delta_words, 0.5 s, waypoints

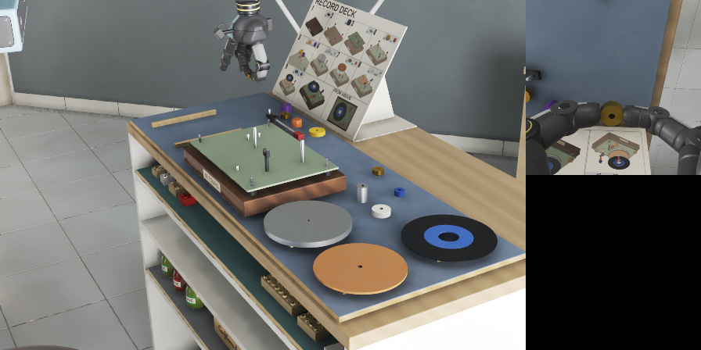R -57 708 2130, 1 100 0, -46 0 89, 21, tips 0 -25 157, 30 116 165, 0 19 159, -30 111 168. Base. Camera 795, -2 42 91, 100 4 0

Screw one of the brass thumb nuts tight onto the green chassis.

R left 44 up 44 near 149 ccw 26 tipleft 1 close 15t500505499i500486509m500493498r500489506 B500500500
